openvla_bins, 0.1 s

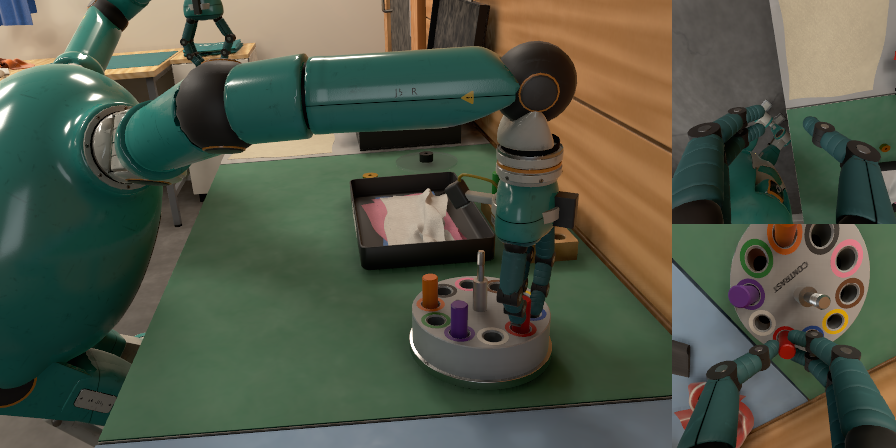R 195 86 645, 9 90 43, 52 -41 75, 8, tips 0 -13 145, 12 12 146, -12 12 147. L -289 -382 1417, 7 91 41, 98 0 -18, 42, tips 0 30 146, 12 -29 147, -12 -29 146. Base. Camera 433, -7 -91 -40

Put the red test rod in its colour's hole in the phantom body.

128 128 128 128 128 128 20 128 124 129 128 132 129 128 132 129 128 128 128 128 128 128 85 128 128 128 128 128 128 128 128 128 128 128 128
